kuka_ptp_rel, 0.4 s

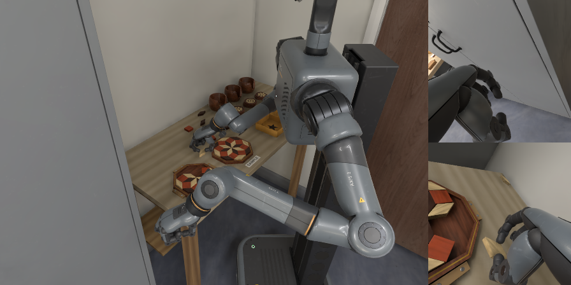R joints -12 38 -43 127 -15 -73 65, 405 -169 54, 1 0 -100, 98 -19 1, 8, tips 17 28 108, 25 62 110, 6 45 64, -13 42 57. L joints -21 53 0 135 26 -70 42, 446 364 172, 0 1 -100, -98 -18 -1, 13, tips 17 -26 108, 26 -67 109, 6 -44 74, -13 -40 67. Torso joints 753. Base. Camera 331 872 868, 2 -80 -59, -100 -1 -1

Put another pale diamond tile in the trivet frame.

R: PTP_REL {A1 8.12, A2 -8.21, A3 -8.45, A4 -7.85, A5 -3.12, A6 -1.92, A7 -0.30}
R: GRIP(0.0)
L: PTP_REL {A1 -0.05, A2 0.00, A3 0.03, A4 0.09, A5 -0.03, A6 -0.03, A7 0.02}
L: GRIP(13.0)
